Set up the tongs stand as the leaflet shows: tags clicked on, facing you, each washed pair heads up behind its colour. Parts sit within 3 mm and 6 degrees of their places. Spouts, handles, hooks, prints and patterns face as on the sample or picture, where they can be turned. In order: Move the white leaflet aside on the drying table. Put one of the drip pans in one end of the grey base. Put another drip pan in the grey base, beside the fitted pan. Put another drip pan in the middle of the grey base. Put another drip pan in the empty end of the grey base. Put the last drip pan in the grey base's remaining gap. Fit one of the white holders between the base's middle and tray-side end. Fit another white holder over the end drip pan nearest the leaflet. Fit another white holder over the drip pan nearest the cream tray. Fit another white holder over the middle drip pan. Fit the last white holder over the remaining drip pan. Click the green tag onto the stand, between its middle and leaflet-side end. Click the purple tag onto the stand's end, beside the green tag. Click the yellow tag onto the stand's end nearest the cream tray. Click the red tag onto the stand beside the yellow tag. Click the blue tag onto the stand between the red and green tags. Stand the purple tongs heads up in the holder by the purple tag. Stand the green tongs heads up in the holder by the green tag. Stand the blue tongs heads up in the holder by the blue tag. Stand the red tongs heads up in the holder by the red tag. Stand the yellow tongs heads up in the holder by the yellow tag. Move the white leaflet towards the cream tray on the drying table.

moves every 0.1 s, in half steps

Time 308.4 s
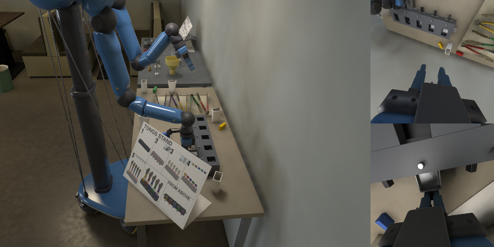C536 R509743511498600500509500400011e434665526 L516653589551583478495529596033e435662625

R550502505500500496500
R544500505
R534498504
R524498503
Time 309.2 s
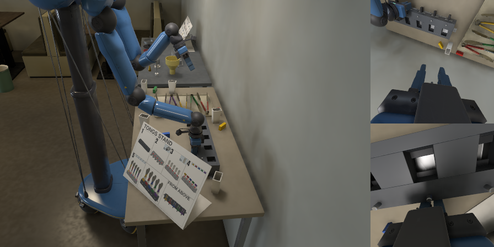C536 R520744512499600500510500400011e445662525 L516653589551583478495529596033e435662625

hold
R504498500500500498522 L500502500500500500540
L490508499498498504540
L478516496495494508540
L461532492493488511540
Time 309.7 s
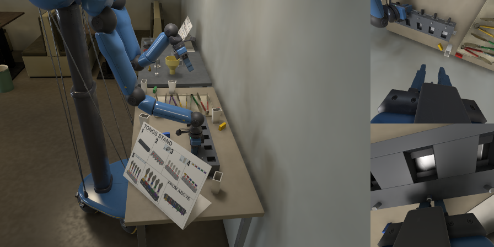C536 R521743512500600500510500400021e445662525 L514655589549584477492530595040e433662625

L443548490490482517539
L431558488485478523500
L425562488485478525500
L425562486487478525500
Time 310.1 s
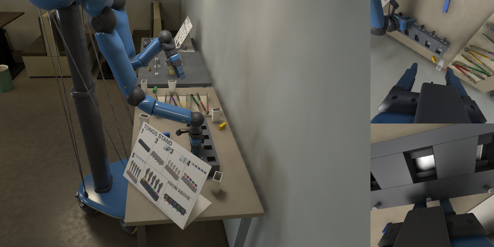C536 R521743512500600500510500400033e445662525 L499668586539589476473536589074e421665629

L429562486487476527500
L431562488487476527500
L431560488489476527500
L433560489489476527500
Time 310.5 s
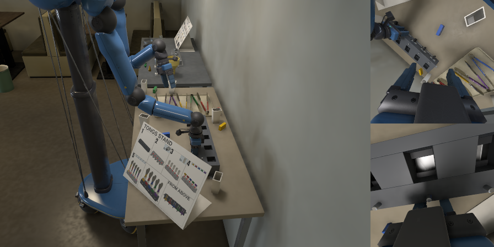C536 R521743512500600500510500400033e445662525 L483681583526593474449536578079e410667635

L435560489491476527500
L437560489493476527500
R502498502 L439560489493476527500
R500488502 L439560489493476527500
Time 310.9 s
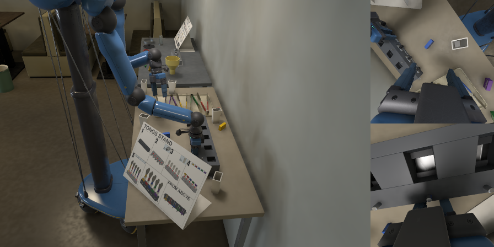C536 R521743512500600500510500400033e445662525 L469695580511595471429528564079e401666641

R498474502 L439560489495476528500
R496454500 L441558490497476528500
R492438499 L441558490497476526500
R492434499500500502500 L445556490497476524500
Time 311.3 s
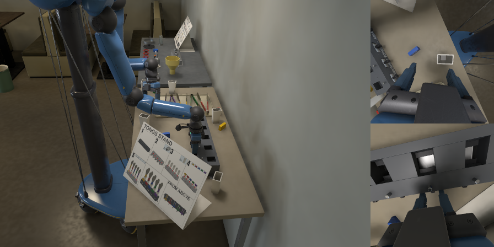C536 R520734512500600500510500400033e442663525 L455708578497595470414513549079e396665646

R496438500 L449554492499478524500
R500456500 L462546494500484518500
R500474500 L476538495499490510500
R500488500 L490526499499496506500
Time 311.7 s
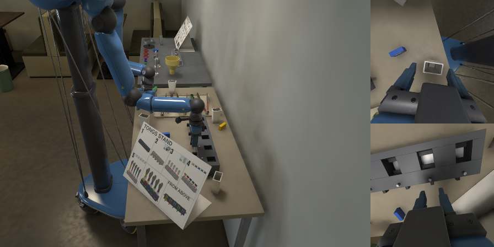C536 R519724512500600500510500400033e441664525 L447719576488594468407501537079e394665649

L498514500500498502500
hold
L500502500
L500500500
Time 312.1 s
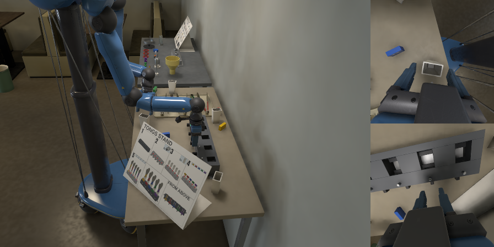C536 R519723512499600500510500400033e441663525 L446721576488594468407500536079e394665649

hold
hold
hold
L498506500
L496514500
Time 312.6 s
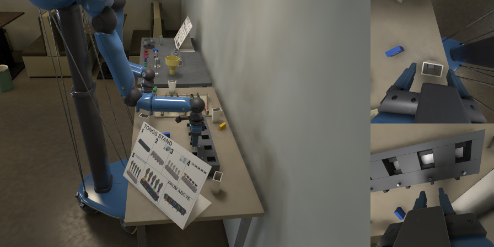C536 R520723512499600500510500400033e441663525 L446722576488594468407500536079e394665649

L496524500
L498530500
L498530500
L498524500
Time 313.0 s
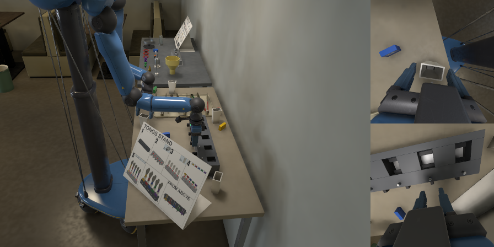C536 R519723512499600500510500400033e441663525 L446728576488594468407500536079e394665649

L500516500
L500510500
L500504500
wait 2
L500500500500500500460
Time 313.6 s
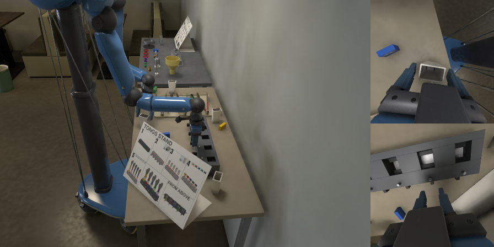C536 R519723512499600500510500400033e441663525 L446730576488594468407500536079e395665649

L500500500500500500460
L500500500500500500460
L500498500500500500460
L500498500500500500460
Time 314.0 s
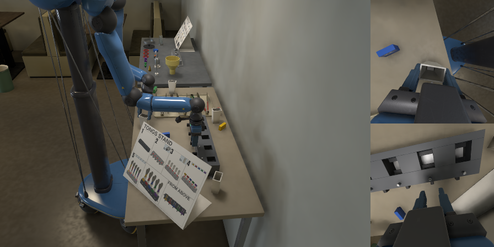C536 R519723512499600500510500400033e441663525 L446730576488594468407500536057e395665649

L500500500500500500490
L500494500500500500490
L500482500500500500490
L515474496
L539468490500496500500
